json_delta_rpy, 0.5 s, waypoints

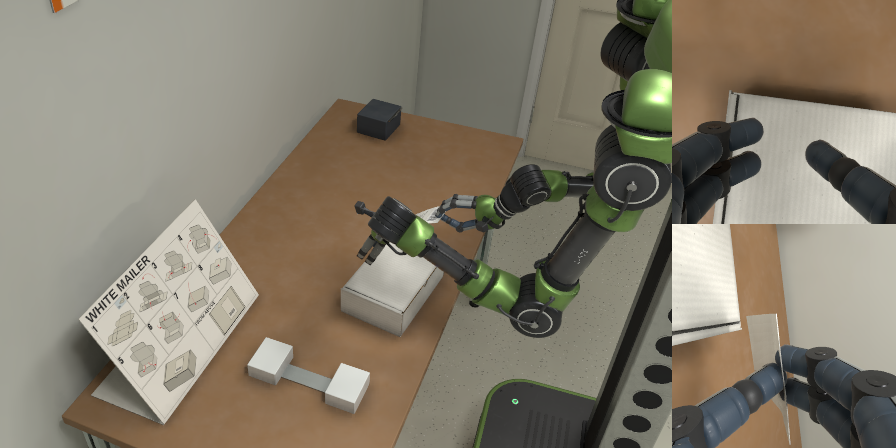R 435 -77 964, 96 2 -29, 29 -4 96, 0, tips 0 -7 144, 12 4 146, -12 4 146. L 556 124 977, 38 -20 -90, -18 -97 14, 26, tips 0 22 145, 12 -21 146, -12 -21 147. Base. Camera 213 1309 2063, 26 -73 -63, -94 -34 0

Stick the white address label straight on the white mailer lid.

{"right": {"position": {"x": 18.8, "y": 50.0, "z": -5.0}, "thumb": {"thumb_x": 0.0, "thumb_y": 23.3, "thumb_z": -14.1}, "index": {"index_x": 0.0, "index_y": -24.7, "index_z": -14.9}, "middle": {"middle_x": 0.0, "middle_y": -23.8, "middle_z": -14.0}}, "left": {"position": {"x": -0.2, "y": 0.6, "z": 0.0}, "rotation": {"roll": -0.1, "pitch": 0.0, "yaw": 0.0}, "thumb": {"thumb_x": 0.0, "thumb_y": 0.7, "thumb_z": -0.4}, "index": {"index_x": 0.0, "index_y": -0.3, "index_z": 0.1}, "middle": {"middle_x": 0.0, "middle_y": -0.1, "middle_z": 0.3}}}
